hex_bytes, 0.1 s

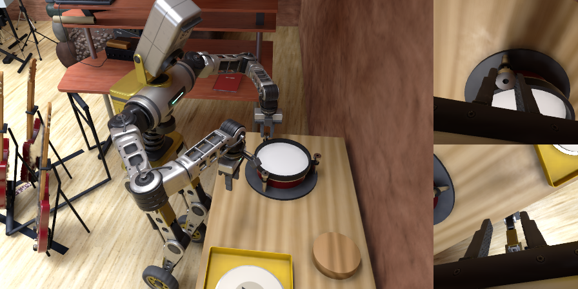R 24 838 773, 0 100 0, -43 0 -90, 44. L 183 951 1144, 0 100 0, 100 0 -8, 28. Base. Camera 1060, -2 66 75, 100 3 0

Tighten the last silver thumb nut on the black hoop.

80080080080080080099C800800800800800800D55800800800
